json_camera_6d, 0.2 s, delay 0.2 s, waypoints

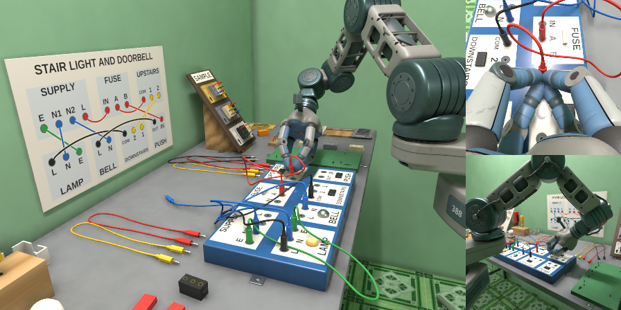R 151 24 871, -28 86 -43, -43 29 86, 5, tips 0 -15 157, 11 0 159, 0 9 158, -8 0 157. Base. Camera 396, -5 -94 -33
{"arm": {"position": [0.151, 0.024, 0.871], "rotation": [-0.859, -0.423, -0.290, -0.431, 0.288, 0.855], "gripper": 0.005, "thumb": [0.000, -0.015, 0.157], "index": [0.011, 0.000, 0.159], "middle": [0.000, 0.009, 0.158], "ring": [-0.008, 0.000, 0.157]}, "base": [0.000, 0.000, 0.000]}

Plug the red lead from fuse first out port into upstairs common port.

{"arm": {"position": [0.152, 0.029, 0.876], "rotation": [-0.859, -0.418, -0.295, -0.432, 0.285, 0.856], "gripper": 0.000, "thumb": [0.000, -0.001, 0.150], "index": [-0.014, 0.000, 0.144], "middle": [0.000, -0.012, 0.144], "ring": [0.012, 0.000, 0.145]}, "base": [0.000, 0.000, 0.001]}
